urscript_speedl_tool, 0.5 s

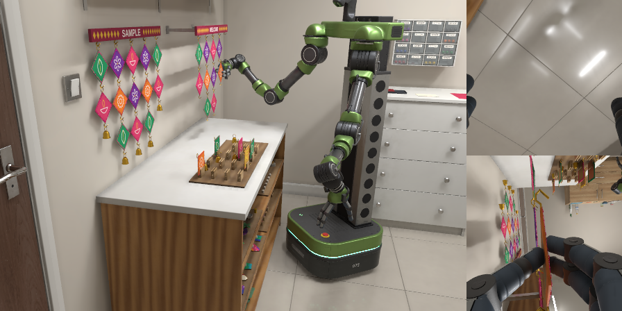R -67 326 2511, -15 24 -96, 99 3 -15, 0, tips 0 -6 145, 12 8 146, -12 7 147. L 431 789 1493, 0 100 0, 93 0 37, 126, tips 0 75 145, 12 -74 147, -12 -74 147. Base. Camera 1423, 0 32 95, 100 -1 0

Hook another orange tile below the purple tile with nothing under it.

speedl(in_tool([0.018, -0.010, 0.004, 0.00, 0.00, 0.00]), a=5) # right
rq_move(255) # right
set_thumb([0.000, -0.003, 0.001]) # right
set_index([0.000, 0.000, 0.000]) # right
set_middle([0.000, 0.000, 0.000]) # right
speedl(in_tool([0.000, 0.000, 0.000, 0.00, 0.00, 0.00]), a=5) # left
rq_move(0) # left
set_thumb([0.000, 0.000, 0.000]) # left
set_index([0.000, 0.000, 0.000]) # left
set_middle([0.000, 0.000, 0.000]) # left
set_base([0.000, 0.000, 0.000])
